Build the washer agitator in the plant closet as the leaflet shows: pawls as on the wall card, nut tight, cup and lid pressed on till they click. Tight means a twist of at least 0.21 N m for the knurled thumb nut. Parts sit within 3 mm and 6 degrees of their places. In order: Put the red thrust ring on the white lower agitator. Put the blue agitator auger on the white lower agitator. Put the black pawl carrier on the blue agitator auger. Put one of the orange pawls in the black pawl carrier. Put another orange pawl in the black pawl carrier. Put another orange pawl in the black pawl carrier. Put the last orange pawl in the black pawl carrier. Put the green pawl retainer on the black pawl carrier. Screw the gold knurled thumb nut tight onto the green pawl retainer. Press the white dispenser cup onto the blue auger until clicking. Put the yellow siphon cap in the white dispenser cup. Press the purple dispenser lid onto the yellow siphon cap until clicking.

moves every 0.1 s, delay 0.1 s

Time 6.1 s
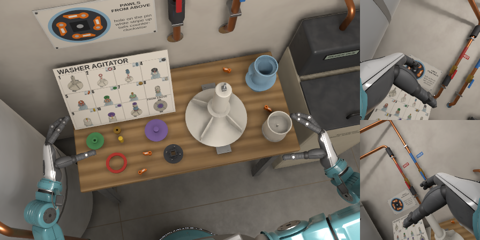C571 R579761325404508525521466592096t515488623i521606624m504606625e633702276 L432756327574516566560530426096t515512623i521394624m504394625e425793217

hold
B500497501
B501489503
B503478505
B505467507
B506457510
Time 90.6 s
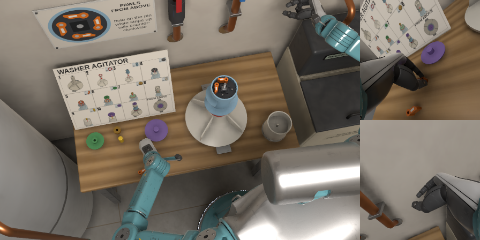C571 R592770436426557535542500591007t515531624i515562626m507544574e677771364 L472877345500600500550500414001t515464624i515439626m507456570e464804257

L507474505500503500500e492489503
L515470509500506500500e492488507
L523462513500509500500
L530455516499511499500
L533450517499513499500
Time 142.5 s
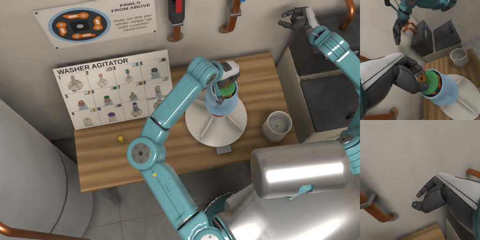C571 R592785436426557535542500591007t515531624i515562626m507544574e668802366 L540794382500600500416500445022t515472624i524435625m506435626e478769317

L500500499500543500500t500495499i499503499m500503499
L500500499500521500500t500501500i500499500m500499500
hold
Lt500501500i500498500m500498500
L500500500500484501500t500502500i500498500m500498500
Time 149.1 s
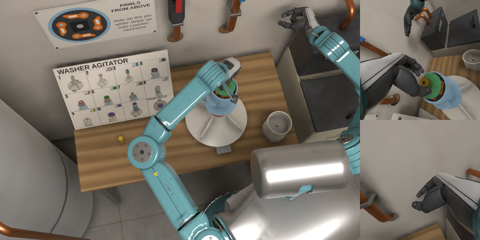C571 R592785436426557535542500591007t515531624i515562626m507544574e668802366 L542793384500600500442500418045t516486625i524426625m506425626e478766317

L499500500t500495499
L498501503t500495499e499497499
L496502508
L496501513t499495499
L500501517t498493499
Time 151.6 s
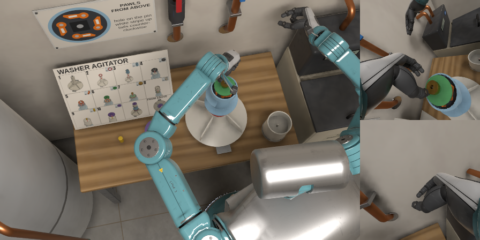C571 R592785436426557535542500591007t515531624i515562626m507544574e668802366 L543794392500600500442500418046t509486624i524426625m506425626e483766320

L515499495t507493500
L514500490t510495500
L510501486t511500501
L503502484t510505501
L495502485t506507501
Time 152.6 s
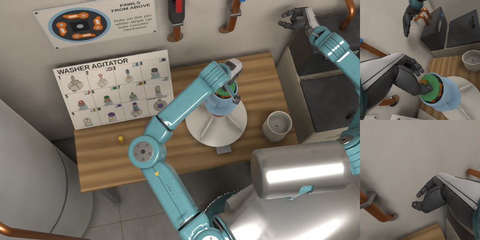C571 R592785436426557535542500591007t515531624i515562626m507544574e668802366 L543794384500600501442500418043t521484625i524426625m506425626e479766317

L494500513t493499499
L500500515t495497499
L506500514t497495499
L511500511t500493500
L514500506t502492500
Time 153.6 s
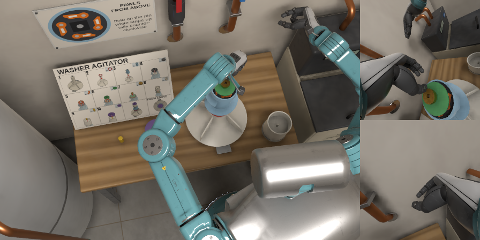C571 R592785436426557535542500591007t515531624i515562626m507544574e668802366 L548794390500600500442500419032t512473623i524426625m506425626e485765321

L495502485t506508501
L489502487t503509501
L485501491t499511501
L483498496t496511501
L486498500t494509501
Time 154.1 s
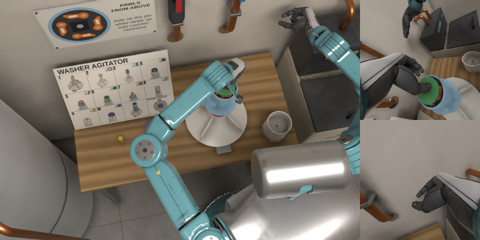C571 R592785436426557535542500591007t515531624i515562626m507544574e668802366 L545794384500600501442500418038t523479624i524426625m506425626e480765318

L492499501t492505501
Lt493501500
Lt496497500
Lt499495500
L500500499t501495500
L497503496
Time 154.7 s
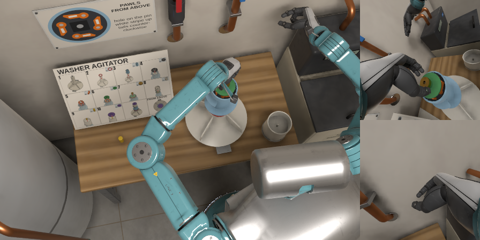C571 R592785436426557535542500591007t515531624i515562626m507544574e668802366 L542793384500600500442500418044t514485625i524426625m506425626e478765317

L495505493500497500500t501498500i500503500m500503500
L496504494500478500500t501491498i499505499m500505498
L499502498500458500500t502479495i499511498m500511497
L501500500500446500500t500499500i500501500m500501500
L500500501500443500500t500493499i500503500m500504500e527478514
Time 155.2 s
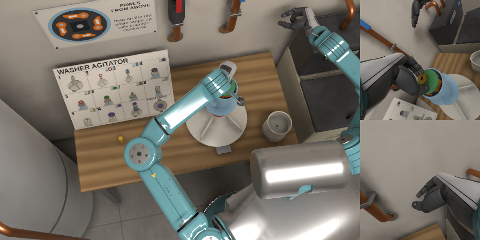C571 R592785436426557535542500591007t515531624i515562626m507544574e668802366 L540795382500600500469500405028t516474623i523431625m506431624e477763316

L500499501501460500500t503483495i499508498m500507498
L500499501501482500500t504467488i498517495m499516494
hold
Lt505468487i498516495m499514494
Lt505468487m500513495
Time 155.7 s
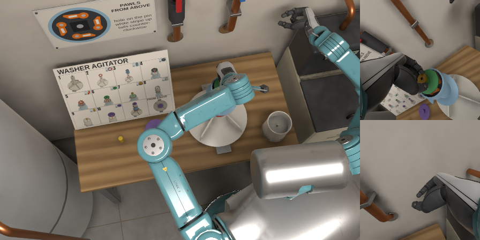C571 R592785436426557535542500591007t515531624i515562626m507544574e668802366 L540795382500600500526500403021t514472623i523435624m506436623e484758320

L500500501500502500500m500512495
L501500501500516500500
L501500501499534500500
L501500501499545500500
L501500501500546500500
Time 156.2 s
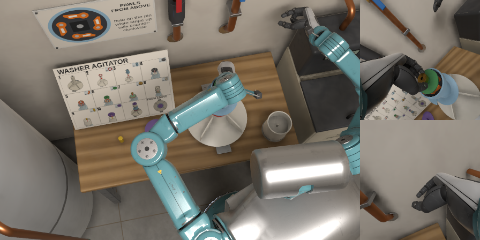C571 R592785436426557535542500591007t515531624i515562626m507544574e668802366 L540795382500600500495500400020t514471623i523435625m505437624e480760318

L501500501501532499500e490509494
L502500501501514499500
hold
hold
hold
L502500500499521500500e499497499
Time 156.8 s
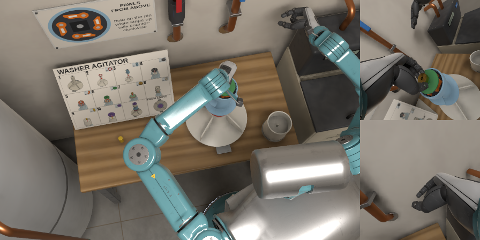C571 R592785436426557535542500591007t515531624i515562626m507544574e668802366 L540795382500600501458501409020t515471624i523435625m505437624e475764315

L502500500499542500500
L502500500500552500500
L502500499500554500500
L503500499500543500500
L503500498500523499500t501469487i498518494m500511496
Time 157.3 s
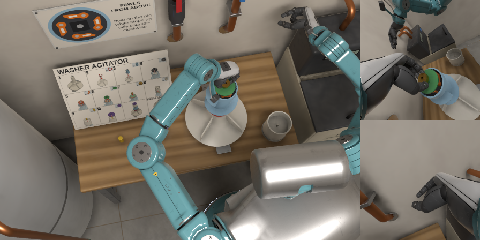C571 R592785436426557535542500591007t515531624i515562626m507544574e668802366 L540795383500600500411500455020t516471624i523434625m505437624e479768318

hold
hold
Lt498468486
L502500498499502501500
L502500498499511501500
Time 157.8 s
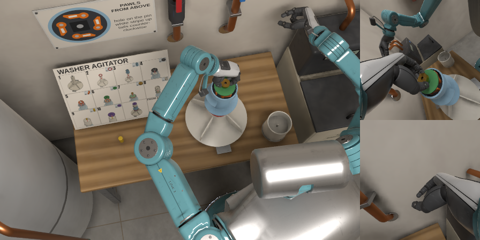C571 R592785436426557535542500591007t515531624i515562626m507544574e668802366 L540795383501600501404501473020t518471624i523434625m505438624e483768320

L502500498500519501500
L502500498500515500500
Lt497469487i498517494m501511495
hold
hold
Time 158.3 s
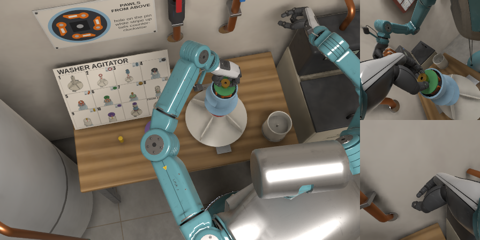C571 R592785436426557535542500591007t515531624i515562626m507544574e668802366 L540795383501600501400501491020t517471624i524435625m505437624e488768323

L500500500500500500500
hold
Lt496469486
L501500499
Lt497473490i498514496m500509496
Lt498488497i499506499m500504499
L502500498499501501500t501500500i500499500m501500500
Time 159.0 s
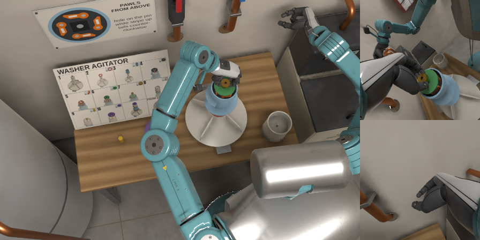C571 R592785436426557535542500591007t515531624i515562626m507544574e668802366 L540795383501600501400501490020t517471624i524435625m505437624e487768322

Lt501501500m500499500
Lt500501500i500498500m500498500
Lt500501500i500497500m500498500
Lt500503500i500495500m500495500
Lt499505500i500495500m500493500
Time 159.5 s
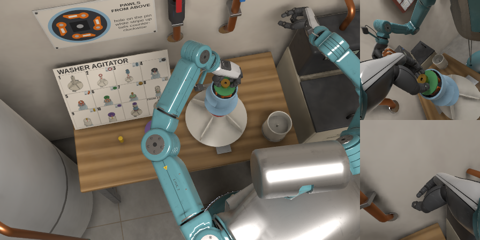C571 R592785436426557535542500591007t515531624i515562626m507544574e668802366 L541795382500600500400500491027t517475624i524432625m506434625e488768323

Lm501494500
L500500500t499502500
Lt499500500
hold
L500497500t499498500
L500492500t500492499i499503500m500503500
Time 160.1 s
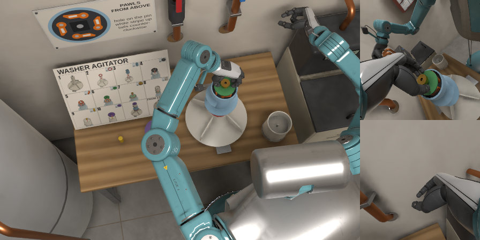C571 R592785436426557535542500591007t515531624i515562626m507544574e668802366 L541795382500600500400500491036t516479624i524428625m507428625e488768323

L500486500t500499500i499500500m500500501
L500481500t500491498i499504499m500504499
L500480500t499503500i500499500m500500501e503483500
L500483500e502482499
L500488500t500505501m500498501e502488499
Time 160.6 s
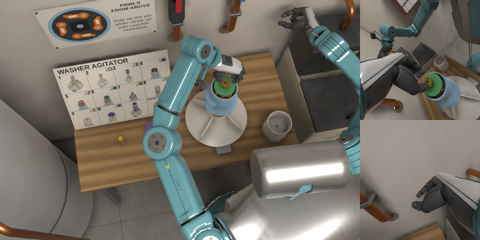C571 R592785436426557535542500591007t515531624i515562626m507544574e668802366 L541786382500600500400500491029t515474623i523430625m507430625e489763323

Le501494499
hold
hold
hold
Lt500505501i501493501m500498500
Lt500522501i500475498m500485499
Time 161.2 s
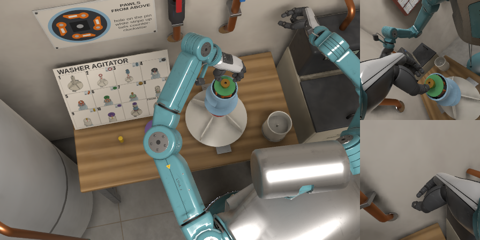C571 R592785436426557535542500591007t515531624i515562626m507544574e668802366 L541784382500600500400500491034t515477624i524428625m507428626e490759323

Lt500541495i499456490m499469496
Lt498548486i497452483m498453488
Lt498538483m498458485
Lt500522485i498482489
Lt502509492m499486491
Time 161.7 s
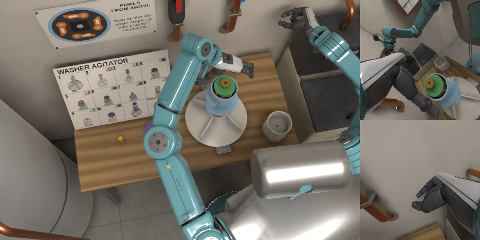C571 R592785436426557535542500591007t515531624i515562626m507544574e668802366 L541784382500600500400500491096t514530612i522375610m505379614e490759323

Lt501504496m499494496
L501500500500499500500t501499501i500502501m500501501
L507499498497494500500t500491508i500508507m500509508
L516500494493488499500t500488510i500512510m500512510
L526508485488480497500t500488508i500511509m500512509
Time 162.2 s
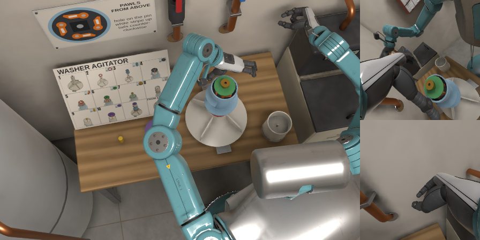C571 R592785436426557535542500591007t515531624i515562626m507544574e668802366 L543784381500600497401500485096t515531612i521375611m504375613e490759323

L533520475485474495500t500492504i500511508
L533532469484472493500t500495502i500506504m500505503
L530541466484472491500t500497502i500505503m500504503e472525486
L527548467486472489500t500497502
L525553470487472488500t500499501i500505502m500502501
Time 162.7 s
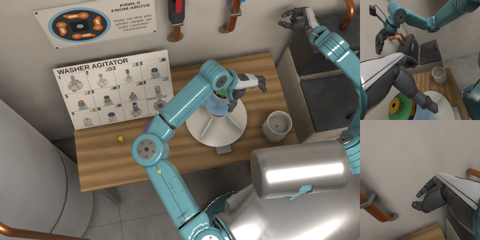C571 R592785436426557535542500591007t515531624i515562626m507544574e668802366 L559799366518595474418500442096t515520619i521387620m504387622e481768319

L523557473488471486500t500506496i500501500
L522560477489470485500t500500499
L521561484490469483500t500498501i500498499
L520561491491468481500t502496502
L518558500494468480500
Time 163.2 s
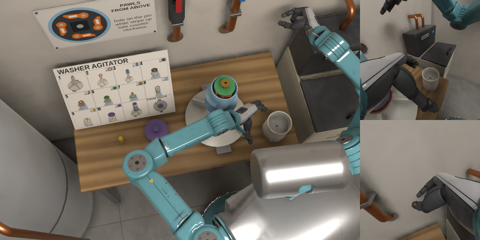C571 R592785436426557535542500591007t515531624i515562626m507544574e668802366 L573829354556579476460500408096t515519619i521389621m504388622e471787310

L516554509497469480500t500499500
L512545516499472483500
L509537518500476486500
L506527517500481490500
L503519514500486493500t499501500
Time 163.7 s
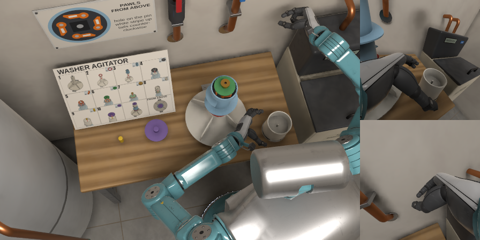C571 R592785436426557535542500591007t515531624i515562626m507544574e668802366 L581851361582556506507500400096t516518620i521388621m504388622e483827290

L501511510501492496500
hold
hold
hold
L505505502
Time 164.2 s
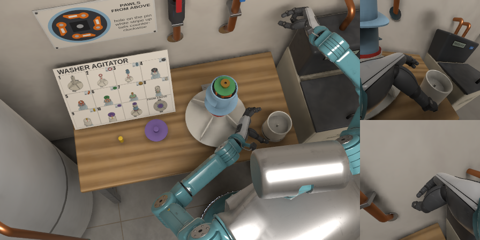C571 R592785436426557535542500591007t515531624i515562626m507544574e668802366 L582855364584552514516500401096t515519620i521388621m504388622e491834284

L512509504
L517513505
L519514505500499501500
L518514504
L516512504
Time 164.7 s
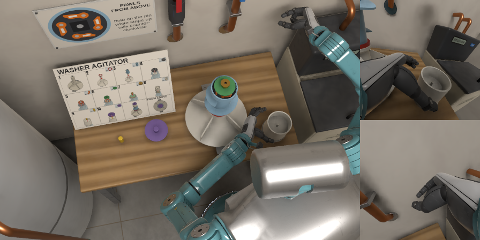C571 R592785436426557535542500591007t515531624i515562626m507544574e668802366 L589860366584553515517501401096t515519620i521388621m504388622e499837285

L514511504
L513511503
L513511502
L513510502
L510508502e510499504
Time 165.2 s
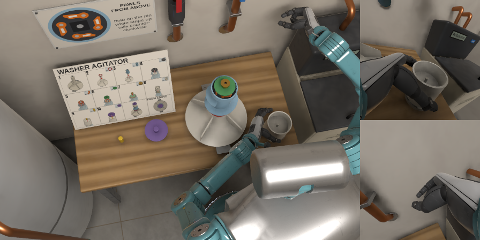C571 R592785436426557535542500591007t515531624i515562626m507544574e668802366 L597866367584553515517501401096t515519620i521388621m504388622e508839285

L508506502e505497505
hold
hold
L500500500
Lt500495503i500504503m500504503
hold
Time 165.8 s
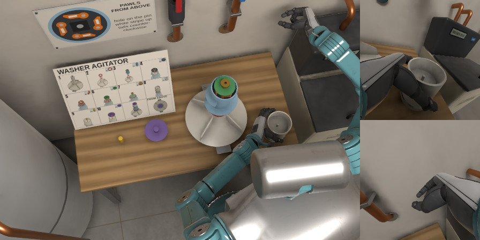C571 R592785436426557535542500591007t515531624i515562626m507544574e668802366 L599868368584553515517501402096t515519620i521388621m504388622e511838287

Lt500494503i500506503m500505503
Lt500498501m500506501
Li500502501m500506501
Lm500505500
Lm500505500
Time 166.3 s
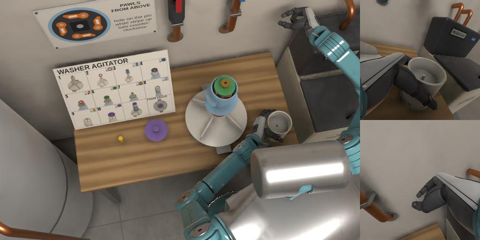C571 R592785436426557535542500591007t515531624i515562626m507544574e668802366 L599868368584553515517500402096t515516622i521392623m504397625e511838287

Lm500504500
Lm500505500
Lm500505500
Lt500496501i500503501m499500500
Lt501489503i500508502m500501500
Lt501481505i500511503m500504500
Lt500478505i500513504m500508500
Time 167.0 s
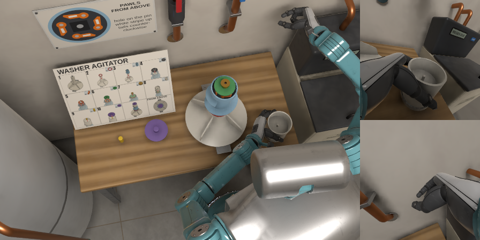C571 R592785436426557535542500591007t515531624i515562626m507544574e668802366 L599868368584553515517501402096t515514622i521394624m504401625e511838287

Li500510503m500510500
Lt500477504i500516504m500515500
Lm500513500
Lm500511500
hold
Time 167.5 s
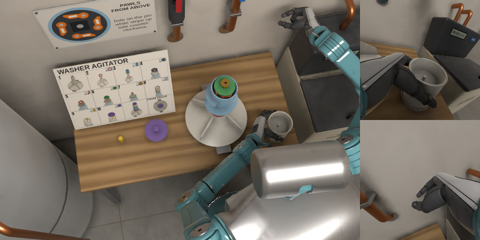C571 R592785436426557535542500591007t515531624i515562626m507544574e668802366 L599868368584553515517501402096t515513623i521396625m504404626e511838287

L500499500i499514503m500509499
L500493500
L500484500
L499473499
L498465498500499500500
L496455498500498500500e491496505
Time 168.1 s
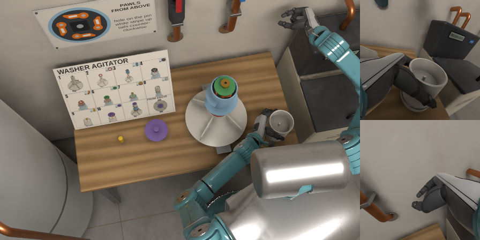C571 R592785436426557535542500591007t515531624i515562626m507544574e668802366 L599862368584553515517501402096t514513623i521396625m504404625e509838288

L494447497500497500500e491494509
L491441498500497500500e491491513
L489440499500497500500e492489516
L486439500500497499500e492486519
L483440500500497499500e492484521
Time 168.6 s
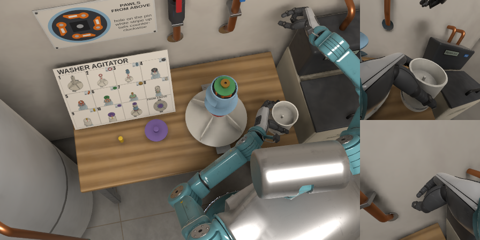C571 R592785436426557535542500591007t515531624i515562626m507544574e668802366 L595834367583553520523501403096t514513622i521396625m504404625e505834293

L479442502500497500500e491481522
L477444503500496500500e482471528
L474445505500496500500e478466528
L470447506500497500500e481468523
L466450507500497500500e483472517
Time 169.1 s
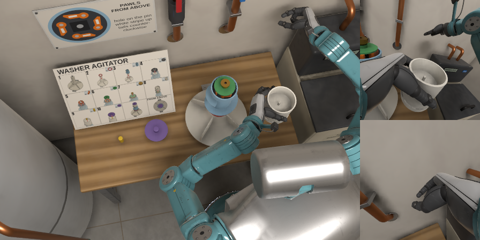C571 R592785436426557535542500591007t515531624i515562626m507544574e668802366 L584804369581552525529500404096t514513622i521396625m504404625e498821306

L463454509500496500500e479470514
L459457511500496500500e468462510
L455461513500496500500e458455503
L452468514500496500500e456458494
L451477515500496500500e465472488
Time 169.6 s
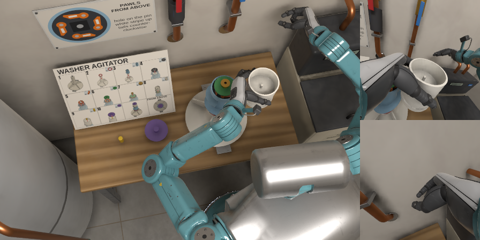C571 R592785436426557535542500591007t515531624i515562626m507544574e668802366 L563780374580552530536500407096t514513622i521396625m504404625e483803312

L456488514501496500500e476489486
L463498513501497500500t501473505i500513503m501509500e484499486
L474505510500497500500e489503489
L483508507
L492506504
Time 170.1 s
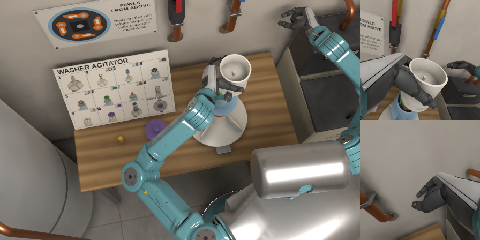C571 R592785436426557535542500591007t515531624i515562626m507544574e668802366 L542775382578552535541501409096t514513623i521396625m504404626e470796306

L497502502500499500500
L500500500
hold
hold
L500506500t502463505i499519504m500513500
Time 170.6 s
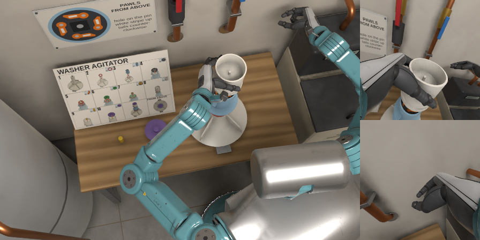C571 R592785436426557535542500591007t515531624i515562626m507544574e668802366 L540776383577552536542500409096t514513623i521396625m504404626e470797305

L499512500t502458504i499522504m500515499
L499517500
L499519500t502458504
L500518501i499522503
L500515500
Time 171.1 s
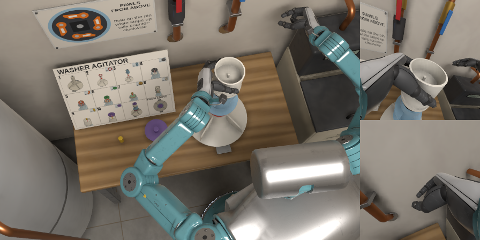C571 R592785436426557535542500591007t515531624i515562626m507544574e668802366 L540783383577552537543500410096t514512623i521397625m504405626e470801302

L500512500
L500510500
L500508500
L499507500
L499506500
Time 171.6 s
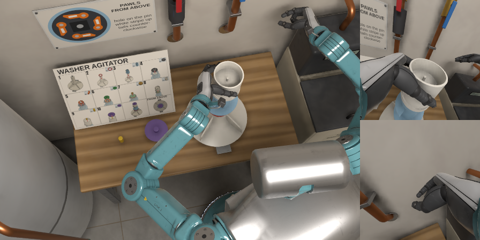C571 R592785436426557535542500591007t515531624i515562626m507544574e668802366 L540789383577552536542500409095t514511623i520397625m504405626e470806300

L500507500
L501508500
L501510501
L501512501
L502514501
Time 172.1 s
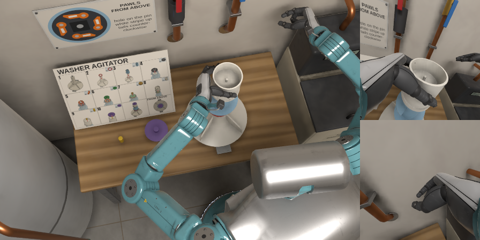C571 R592785436426557535542500591007t515531624i515562626m507544574e668802366 L540791383577552537542502409095t517512623i521397625m505405626e470807298

L502516501t499458503i499526503
L502517501
hold
hold
hold
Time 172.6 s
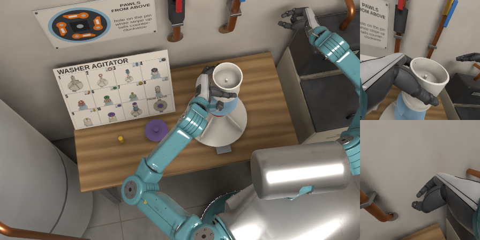C571 R592785436426557535542500591007t515531624i515562626m507544574e668802366 L539792383577551537542503409095t520512623i524398625m506406626e470808297

L503509502
L503504501
L503499501
L503495501
L503495501t501458504i499525503m499513499
Lt504458504i499524503
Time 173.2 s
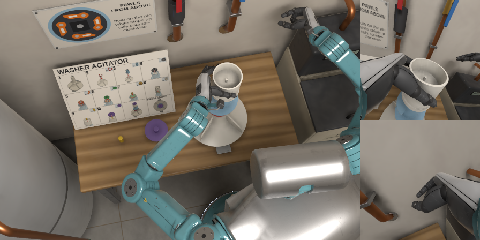C571 R592785436426557535542500591007t515531624i515562626m507544574e668802366 L540791383577552537543501410095t515512623i521399626m505406626e470807299

hold
Lt507457504i500523503
hold
L501500500
Lt508457504i500523503
L501499500
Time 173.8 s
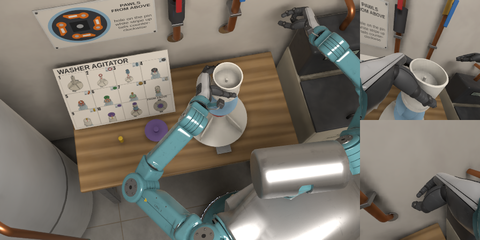C571 R592785436426557535542500591007t515531624i515562626m507544574e668802366 L539791383577552537543501410095t515512623i521399626m504406626e470807299

hold
L500500500500500500500
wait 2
L501499500
Lt504470505i499516503m500509499
L502498500t501492502i500504501m500502500
L503496499499499500500t500501500i500499500m500499500
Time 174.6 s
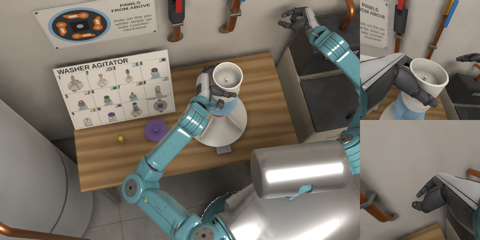C571 R592785436426557535542500591007t515531624i515562626m507544574e668802366 L539791383577552537543502410095t517513623i521399626m504406626e470807298

L502496499499500500500t501501499i500499499m500499500
L502497500499501500500t502500499i501498499m500498500
Lt503500499i501498499m500498500
Lt501504497i501492497m500492500
L501499499t502506496i501489495m500487498
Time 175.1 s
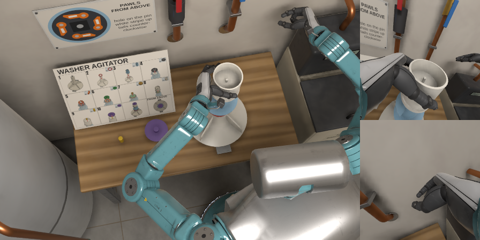C571 R592785436426557535542500591007t515531624i515562626m507544574e668802366 L540790383577552537543500410096t516516621i520398625m504404626e470807299

Lt500506497i501489494m500487497
L500500500t499501499i501491493
L498500499500499501500t498498501i501493493
L491499496t498496502i501496495
L482497492500501500500t497496503i500501501
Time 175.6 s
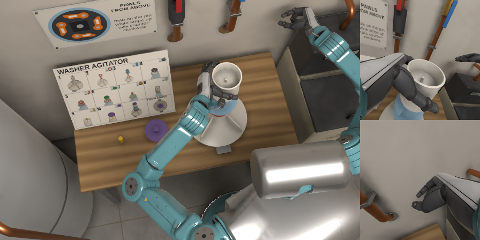C571 R592785436426557535542500591007t515531624i515562626m507544574e668802366 L540790383577552537543501410096t516521618i521387619m504389623e470806299

L475494488t500498502i500503504
L471492486t501499501i499504504
L472488486t501499500
L475486487
L480487490
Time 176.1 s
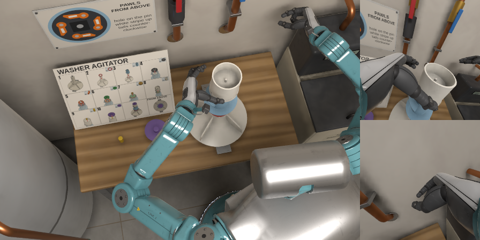C571 R592785436426557535542500591007t515531624i515562626m507544574e668802366 L527786377577552536542501409096t516517620i521388621m504389623e462804291

L485491493
L492495496
hold
hold
hold
